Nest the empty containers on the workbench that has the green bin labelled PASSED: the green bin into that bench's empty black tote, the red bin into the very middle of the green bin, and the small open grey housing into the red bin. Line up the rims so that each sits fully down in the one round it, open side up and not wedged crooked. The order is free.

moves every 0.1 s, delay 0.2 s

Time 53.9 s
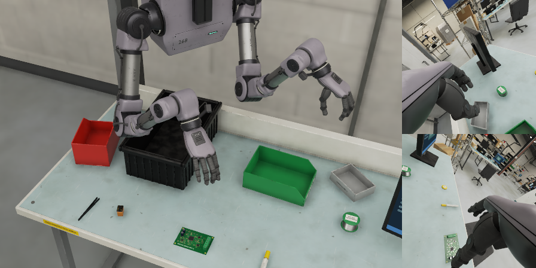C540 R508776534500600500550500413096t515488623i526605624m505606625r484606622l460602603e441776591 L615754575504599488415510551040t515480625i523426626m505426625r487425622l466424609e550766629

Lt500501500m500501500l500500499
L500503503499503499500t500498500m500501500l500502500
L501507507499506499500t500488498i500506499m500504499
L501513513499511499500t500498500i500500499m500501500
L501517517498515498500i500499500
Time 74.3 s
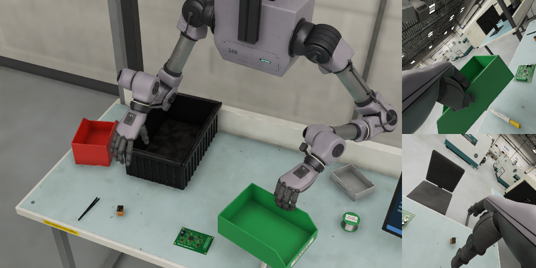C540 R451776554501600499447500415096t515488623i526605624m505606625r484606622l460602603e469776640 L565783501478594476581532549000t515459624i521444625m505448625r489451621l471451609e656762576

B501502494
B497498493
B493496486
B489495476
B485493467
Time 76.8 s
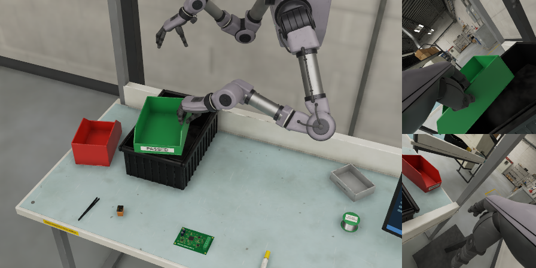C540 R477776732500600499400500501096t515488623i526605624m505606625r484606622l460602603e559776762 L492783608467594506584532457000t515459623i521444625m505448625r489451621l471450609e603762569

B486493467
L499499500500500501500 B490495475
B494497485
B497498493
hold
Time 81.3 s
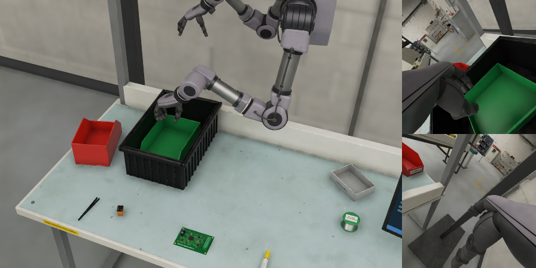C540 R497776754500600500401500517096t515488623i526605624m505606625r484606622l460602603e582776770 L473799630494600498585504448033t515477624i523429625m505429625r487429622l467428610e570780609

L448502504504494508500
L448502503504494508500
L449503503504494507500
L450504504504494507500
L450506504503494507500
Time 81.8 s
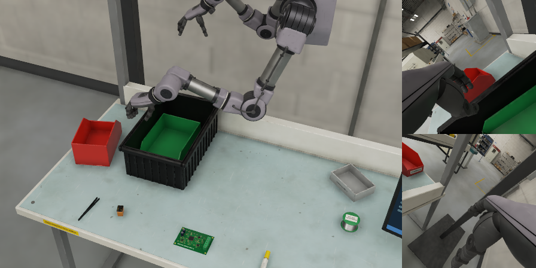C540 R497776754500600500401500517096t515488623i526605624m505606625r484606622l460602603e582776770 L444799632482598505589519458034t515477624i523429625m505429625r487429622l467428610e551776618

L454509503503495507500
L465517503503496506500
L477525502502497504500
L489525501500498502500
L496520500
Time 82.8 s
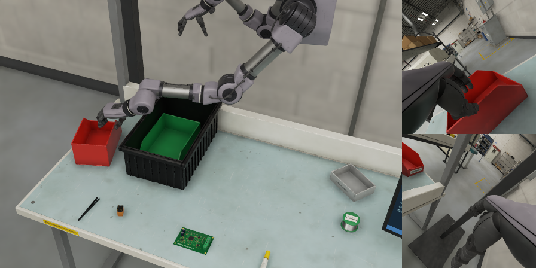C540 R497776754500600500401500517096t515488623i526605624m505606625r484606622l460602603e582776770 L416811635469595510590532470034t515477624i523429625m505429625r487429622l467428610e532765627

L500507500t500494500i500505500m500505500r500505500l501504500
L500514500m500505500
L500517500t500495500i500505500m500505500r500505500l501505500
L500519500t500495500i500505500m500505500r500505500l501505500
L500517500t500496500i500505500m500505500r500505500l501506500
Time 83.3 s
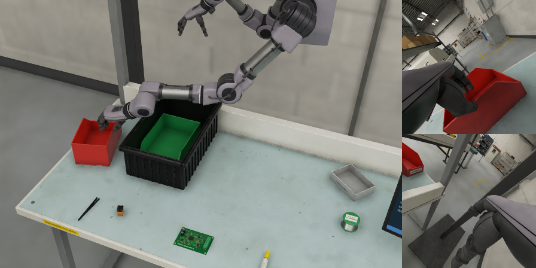C540 R497776754500600500401500517096t515488623i526605624m505606625r484606622l460602603e582776770 L416814635469595510590532470025t515473625i522433625m505433625r487433622l467431610e531764628

L500513500t500496500i499505500m500505500r500505500l501506500
L500507500t500496500i499506500m500505500r500505500l501506500
Lt500495500i499506500m500505500r500505500l501506500
Lt500495500i499506500m500505500r500505500l501506500
Lt500500499i499506500m500505500r500505500l501507500
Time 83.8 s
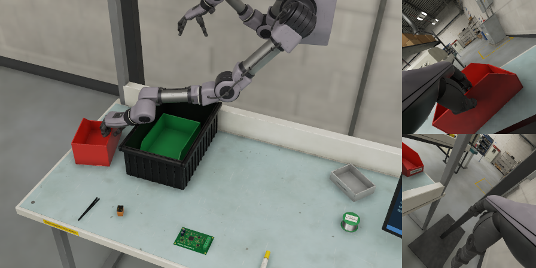C540 R497776754500600500401500517096t515488623i526605624m505606625r484606622l460602603e582776770 L416822635469595510590532470010t515466625i521441626m505441625r488441622l469440610e529763628

Lt500501500i499506500m500506500r500505500
Lt501491498i500506498m500502499r501506500l501505499
Lt503472490i499513494m500505497
Lt506458477i498519489m500508494
L500500500t506458474i498524487m500510494r500502500l500502499
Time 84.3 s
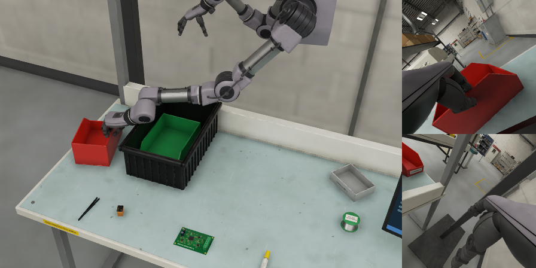C540 R497776754500600500401500517096t515488623i526605624m505606625r484606622l460602603e582776770 L416822635469595510590532470002t515464625i521447626m505448625r489449622l471449609e529763628

Lt506459475i498526486m500512494r501508496l500503499
Lt506461477i498528486r501509496l500503499
Ll500502499
Lt506461476
hold
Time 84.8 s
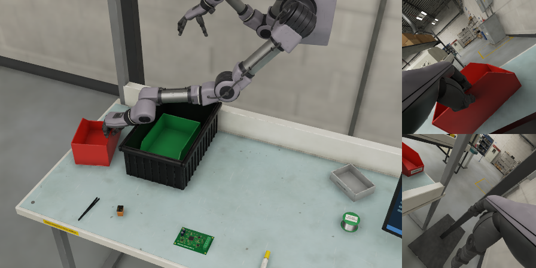C540 R497776754500600500401500517096t515488623i526605624m505606625r484606622l460602603e582776770 L416822635470595510590532470000t515459624i521445626m505448625r489451622l471450609e529763628

hold
Ll499500500
L499499500
L499498500
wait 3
L500489500
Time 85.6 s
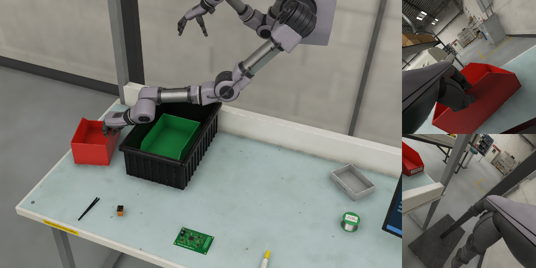C540 R497776754500600500401500517096t515488623i526605624m505606625r484606622l460602603e582776770 L416822635470595510590532470000t515459624i521446626m505448625r489451622l471450608e529763628

L500476500
L499463500500500501500
L499454500
L500448500
L500447500
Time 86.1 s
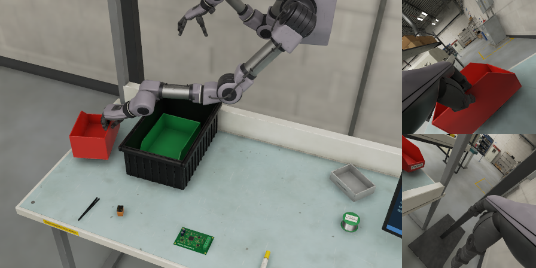C540 R497776754500600500401500517096t515488623i526605624m505606625r484606622l460602603e582776770 L416810635469595510590532470000t515459624i521446626m505448625r489451622l471450608e531765628

L501448500
L505450500500501500500
L517455499500502500500
L530462497500504500500
L542478495501505500500
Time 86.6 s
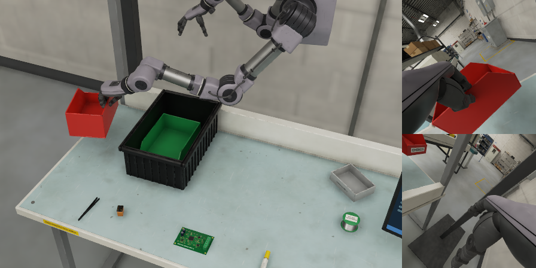C540 R496776754500600500401500517096t515488623i526605624m505606625r484606622l460602603e582776770 L418783635469595510590532469000t515459624i521446626m505448625r489451622l471450608e532765625

L549490494501506500500
L553498494500507500500
L552500494500507500500
L551501493501506500500
L553501493501506499500
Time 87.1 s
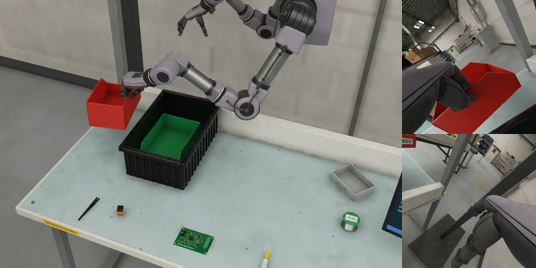C540 R497776754500600499401500516096t515488623i526605624m505606625r484606622l460602603e582776770 L442774632470595512586533461000t515459624i521446626m505448625r489451622l471450608e546772613

L553501493501507499500
L553501493501507500500
L553503493500507500500
L551507494500506499500
L542517496501505499500
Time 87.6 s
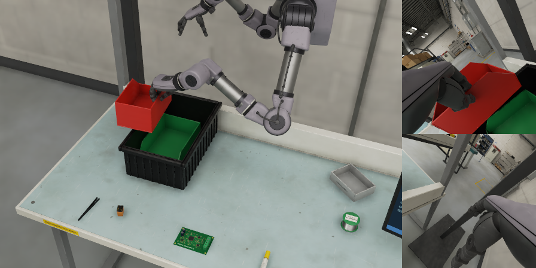C540 R497776754500600499401500516096t515488623i526605624m505606625r484606622l460602603e582776771 L470775628471595515581533452000t515459624i521446626m505448625r489451622l471450608e571771587

L534528497502505500500t506461477i498528485m500511493
L521536498
L509537499
L502530500500501500500
L500522500
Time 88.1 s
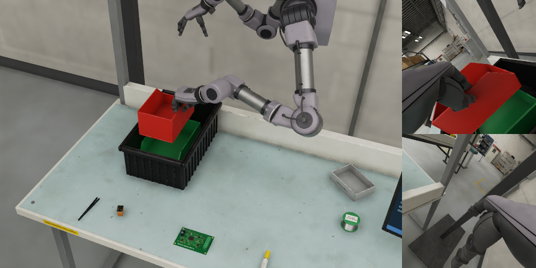C540 R497776754500600499401500517096t515488623i526605624m505606625r484606622l460602603e582776770 L488787626473595518578533447000t515460624i521446626m505448624r489451622l471450608e591757568

L500510499500500500500
hold
hold
hold
L501509500
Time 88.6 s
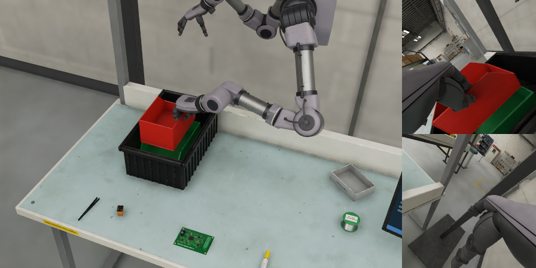C540 R497776754500600500401500517096t515488623i526605624m505606625r484606622l460602603e582776770 L488795626473595518578532446000t515460624i521446626m505448624r489451622l471450608e595763575

L502520499500501500500
L502527500
L500530499
L500531500
L500531500t506462478m500511494r501508496
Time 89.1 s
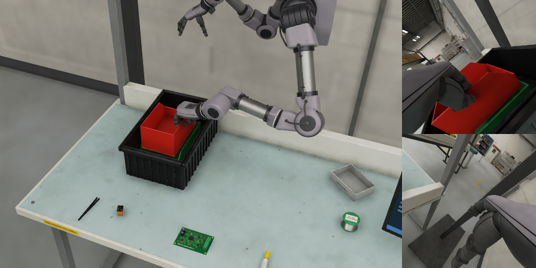C540 R497776754500600500401500517096t515488623i526605624m505606625r484606622l460602603e582776770 L489804626474595518577532445000t515460624i521446626m505448624r489451622l471450608e597766579

L500525500
L500518499
L500512499
L500510500
hold
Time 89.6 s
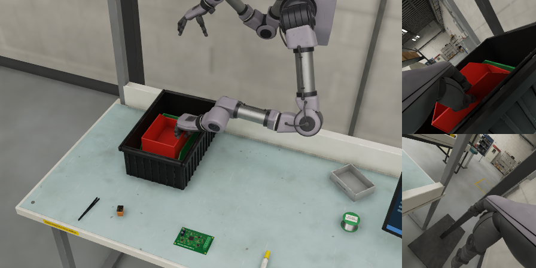C540 R497776754500600500401500517096t515488623i526605624m505606625r484606622l460602603e582776770 L489818625474595518577532445000t515460624i521446626m505448624r489451622l471450608e598772587

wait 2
L500500500
hold
Lt502479491i499515493m500506497r500504498
Lt500501500i500501500m500501500r500501500
L500499500i500499500m500499500r500499500l500499500
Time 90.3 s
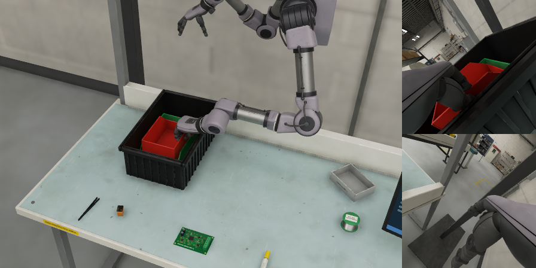C540 R497776754500600500401500517096t515488623i526605624m505606625r484606622l460602603e582776770 L489820626474595518577532445000t515460624i521446626m505448624r489451622l471450608e598773589

hold
Lt500499499i500499499m500499499r500499500l500498500
Lt500500499m500499500r500498500l500498500
L500495500t500504500i500495500m500495500r500495500l499494500
L500488500t500506500i501493499m500493500r499492500l498491501
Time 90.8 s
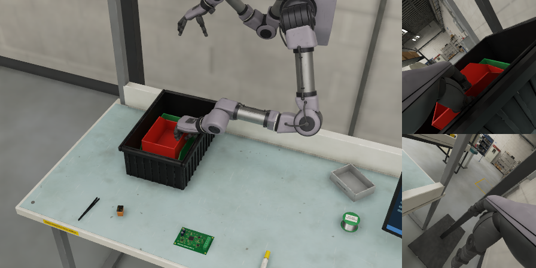C540 R497776754500600500401500517096t515488623i526605624m505606625r484606622l460602603e582776770 L489820626474595518577532445003t516463624i521443626m505446624r489450622l471449608e599773589

L500479500t499506501i501495500r499492499
L500470500t500502501i500499500m500497501r499493500l499494501
L500465500m500499501
L500465500t500499500
L500471500
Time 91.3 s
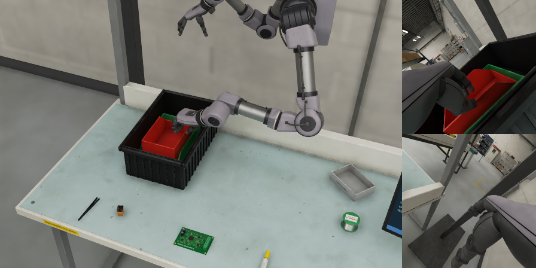C540 R497776754500600500401500517096t515488623i526605624m505606625r484606622l460602603e582776770 L489809626473595518577532445015t515469625i522438626m505439625r488440622l469439609e598770584

L500480500
L500489500
L500495501
L500499500
hold
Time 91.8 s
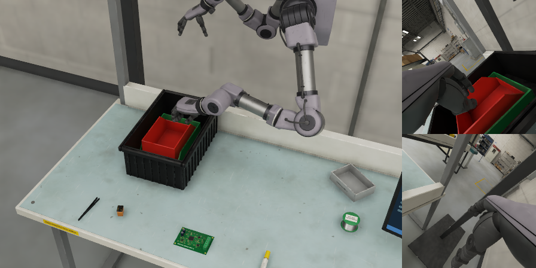C540 R497776754500600500401500517096t515488623i526605624m505606625r484606622l460602603e582776770 L489798626474595518577532445014t515468624i522439626m505439625r488439622l469438609e596764575

hold
hold
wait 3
L500501500 B499500502
B498500508
B495501517
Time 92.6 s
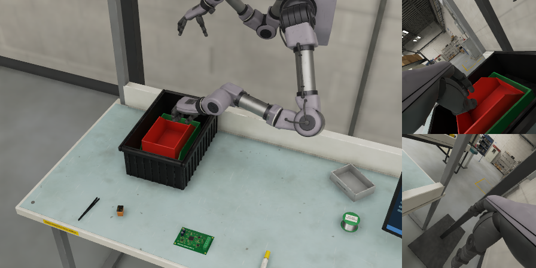C540 R497776754500600500401500517096t515488623i526605624m505606625r484606622l460602603e582776770 L489798626474595518577532445014t515468624i522439626m505439625r488439622l469438609e596763575

B492501527
L501500499 B490501536
B488501545
B485501552
B483501558
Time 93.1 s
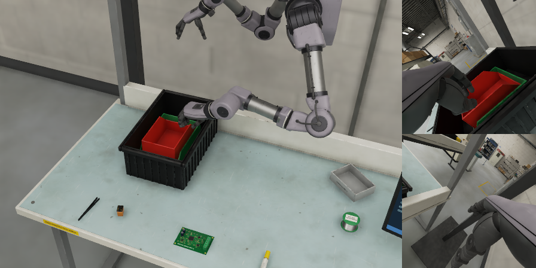C540 R495776747500600500401500511096t515488623i526605624m505606625r484606622l460602603e579776767 L495798618473595517581532450014t515468624i522439626m505439625r488439622l469438609e607763574

B482501565
B480501572
B479501574
B477501579
B477501582
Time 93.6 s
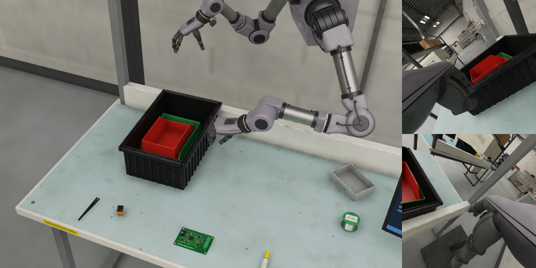C540 R493776717500600500401500486096t515488623i526605624m505606625r484606622l460602603e570776758 L524798592469595510590532471014t515468624i522439626m505439625r488439622l469438609e641763575

B477502581
B477502582
B477501582
B478501579
B479501576
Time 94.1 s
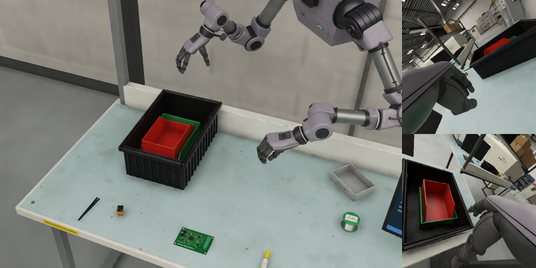C540 R499776683500600500408500460096t515488623i526605624m505606625r484606622l460602603e562776741 L563798571468595501595532496014t515468624i522439626m505439625r488439622l469438609e685763589

B480501571
B481501567
B483501561
B485501555
B487501547
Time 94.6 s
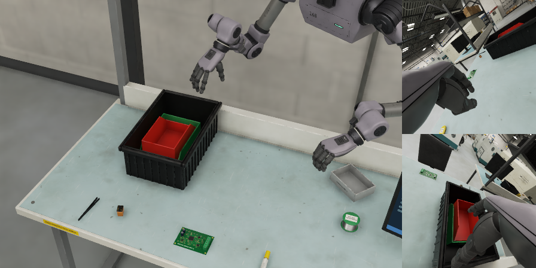C540 R517776649500600500425500434096t515488623i526605624m505606625r484606622l460602603e559776725 L612798562469595491591532525014t515468624i522439626m505439625r488439622l469438609e719763613

B489501540
B491501530
B494501521
B497500512
hold
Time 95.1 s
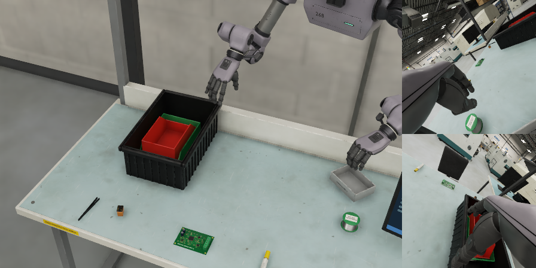C540 R530776633500600500437500422096t515488623i526605624m505606625r484606622l460602603e559776716 L639798563471595486586532540014t515468624i522439626m505439625r488439622l469438609e736763631

hold
hold
hold
L501502500501497500500t500501500i500499500m500499500r500499500l500499500
L502503500503493500500t500504500i500496500m500495500r500496500l499496500
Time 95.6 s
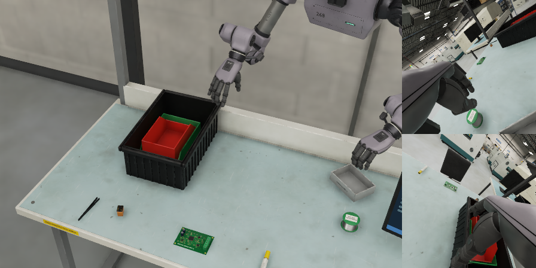C540 R532776632500600500438500421096t515488623i526605624m505606625r484606622l460602603e559776715 L642798564471595486585532542014t515468624i522439626m505439625r488439622l469438609e737763634

L503506501505489500500t500508500i501493500m500492500r499492500l498492500
L504507501506486500500t500509500i501492500m500491500r499491500l498492500
L504508501507484500500t500506500
L504508500507484500500
L504508500507484500500
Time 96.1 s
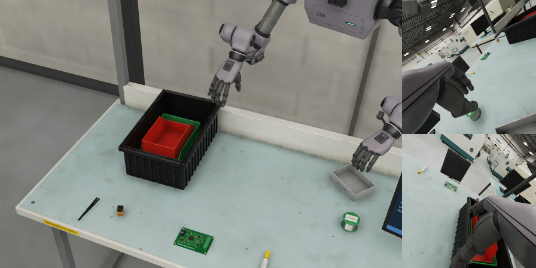C540 R532776632500600500438500421096t515488623i526605624m505606625r484606622l460602603e559776715 L643800564473596488577529556027t515475625i522432626m505432625r487431622l467431610e734767639

L505508500507484500500
L504508500506484500500
L504508500507483500500
L504508501507483500500
L505508500507484499500
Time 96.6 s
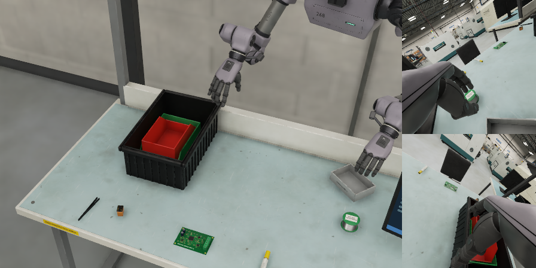C540 R532776632500600500438500421096t515488623i526605624m505606625r484606622l460602603e559776715 L646804564476597493556520580033t515477624i523430626m505429625r487428622l467429610e725774647

L505509500507484499500
L505508500507484500500
L505508500507484500500
L505509500507483499500
L504508500507484499500
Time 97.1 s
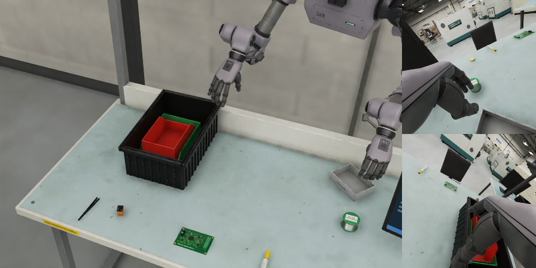C540 R532776632500600500438500421096t515488623i526605624m505606625r484606622l460602603e559776715 L648809564477597499529508595033t515477624i523429626m505429625r487428622l467429610e715779653

L504508500507484500500
L506509500507483500500
L505509500507484500500
L504512500507484500500
L505516500507484499500
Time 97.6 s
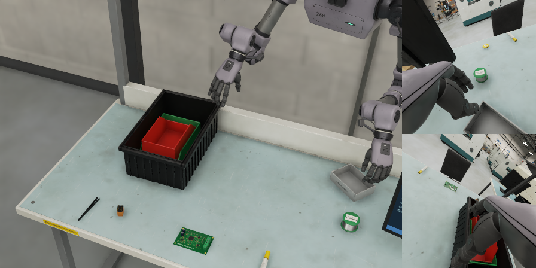C540 R532776632500600500438500421096t515488623i526605624m505606625r484606622l460602603e559776715 L651813565477597505498495600033t515477624i523429626m505429625r487428622l467429610e706781654

L504523500506486499500
L503528500505488500500
L503526500503493500500
L502520500501497500500
L501511501
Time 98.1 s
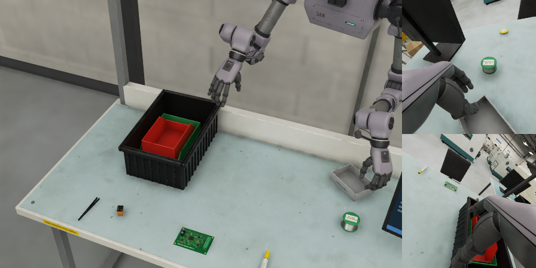C540 R532776632500600500438500421096t515488623i526605624m505606625r484606622l460602603e559776715 L653824565475596510472483594033t515477624i523429626m505429625r487428622l467429610e700783654

hold
hold
hold
hold
L499507500t500497500i500503500m500502500r500502500l500501500
L500515500t500494500i499506500m500505500r500506500l501505500
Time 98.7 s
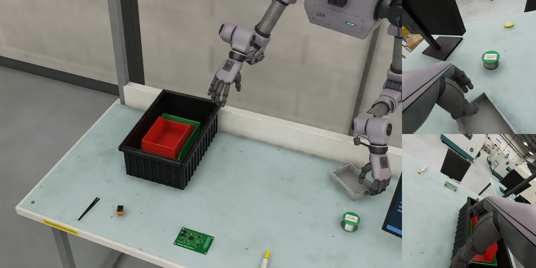C540 R532776632500600500438500421096t515488623i526605624m505606625r484606622l460602603e559776715 L654829565474596510469482594033t515477624i523429626m505429625r487428622l467429610e699783655

L500519500t500494500m500505500
L500519500t500495500i499506500m500505500r501506500l501505500
L500517500t500495500i499506500m500505500r501506500l501505500
L500514500t500496500i499506500m500505500r501506500l501505500
L500508500t500495500i499507500m500505500r501506500l501506500
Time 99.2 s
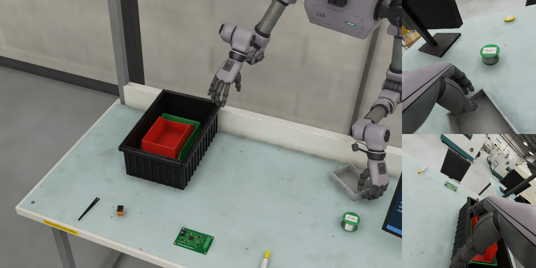C540 R532776632500600500438500421096t515488623i526605624m505606625r484606622l460602603e559776715 L653836565474596510469482594021t515471625i522436626m505434625r488434622l468433610e698783655

Lt500495500i499507500m500505500r501506500l501506500
Lt500495500i499507500m500505500r501506500l501506500
Lt500495500i499506499m500506500r501506500l501506500
Lt500499500i500503499m500506500r500505499l501506500
Lm500506500
